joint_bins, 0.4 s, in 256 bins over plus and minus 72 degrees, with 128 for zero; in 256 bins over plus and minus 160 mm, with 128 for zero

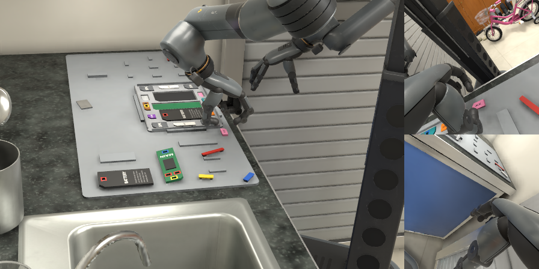R joints -40 35 -45 111 -45 -34 65, 231 -139 767, 0 0 -100, 98 17 0, 96, tips 17 -13 122, 29 106 123, 6 107 125, -18 107 121. L joints -4 71 -36 122 88 -78 -108, 253 282 846, -1 0 -100, 78 63 -1, 18, tips 17 -22 108, 26 -70 109, 6 -44 75, -13 -40 67. Torso joints 781. Camera -101 1579 1546, 26 -84 -48, -94 -32 5

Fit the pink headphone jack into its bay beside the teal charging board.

128 128 128 128 128 128 128 255 128 128 128 128 128 128 128 128 128 128 128 128 128 127 127 126 127 128 127 36 128 125 128 128 131 128 128 128 128 128 128 128 128
